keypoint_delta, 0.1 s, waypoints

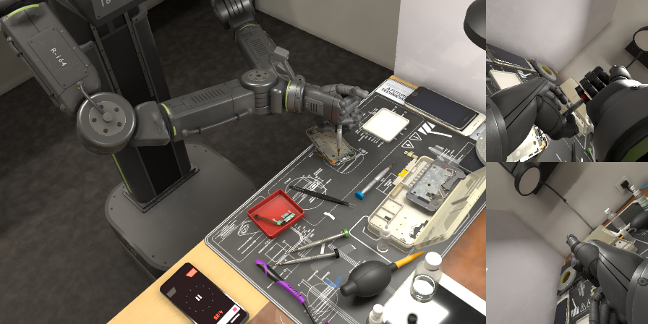R 160 600 679, 94 0 34, 34 0 -94, 0, tips 46 84 65, 19 39 48, 5 38 45, -11 35 39, -24 40 56. L 114 676 652, 10 0 -100, -100 0 -10, 12, tips 14 -22 91, 14 -57 92, 5 -36 62, -8 -33 56, -18 -32 50. Base. Camera 763, -8 75 66, 99 11 0

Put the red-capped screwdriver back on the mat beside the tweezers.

R500500500500499501500499500t500500500i500501500m500502499r500501499l500501500 L501500500506501501491501499t500495500i500505500m500500500r500500500l500500500 B500500500
